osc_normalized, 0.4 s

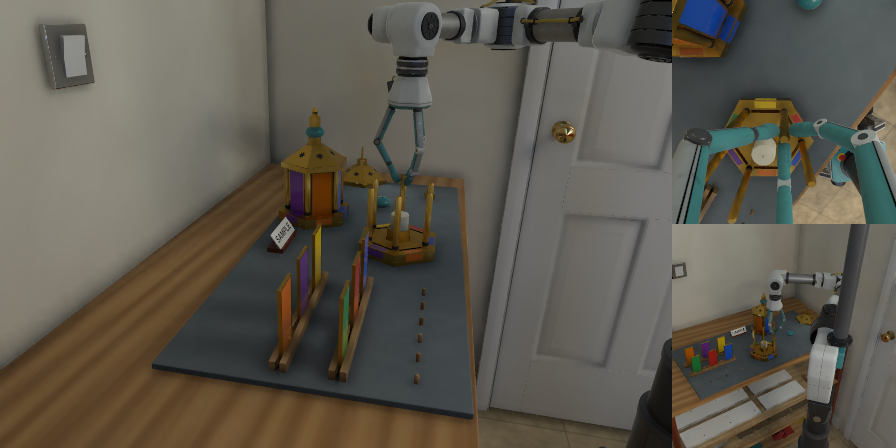R 343 -479 141, 0 0 -100, -79 61 0, 13, tips 0 -13 199, 11 7 199, -11 7 200. Base. Camera 915 326 441, -42 -82 -38, -89 45 2

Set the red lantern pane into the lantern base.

[-0.114, 0.290, 0.089, 0.000, 0.000, 0.000, 0.80, 0.000, -0.013, 0.000, 0.005, 0.006, 0.000, -0.006, 0.004, 0.000, 0.000, 0.000, 0.000]
